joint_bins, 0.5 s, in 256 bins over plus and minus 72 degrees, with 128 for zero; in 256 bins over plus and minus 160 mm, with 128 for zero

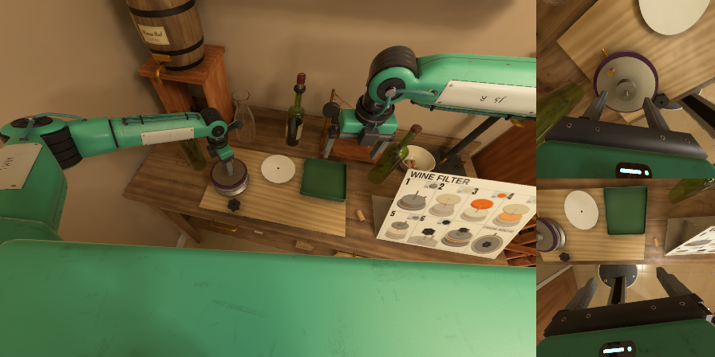R joints 100 49 -100 124 -86 85 -106, 469 -189 387, 0 0 -100, 0 -100 0, 110. L joints 71 38 -97 92 74 -72 3, 591 196 148, 0 0 -100, -81 -59 0, 66. Torso joints 905. Base. Head 3 58. Camera 126 3 801, 52 3 -85, 5 -100 0

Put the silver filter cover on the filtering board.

128 128 128 128 128 128 128 255 125 126 128 124 126 130 127 154 128 128 128 128 128 128
